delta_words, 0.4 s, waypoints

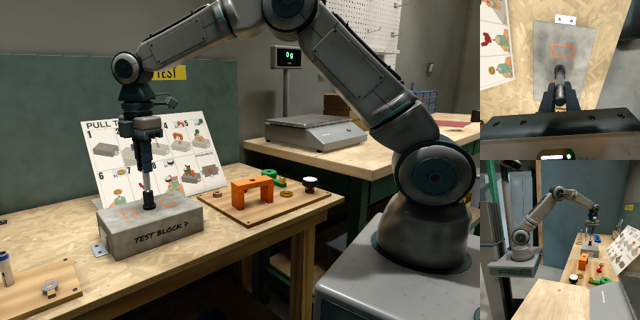R -233 189 680, 0 100 1, 75 0 -66, 15. Base. Camera 355, -1 25 97, 100 2 0

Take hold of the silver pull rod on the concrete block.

R right 2 cw 54 tipleft 1 close 15 B500500500
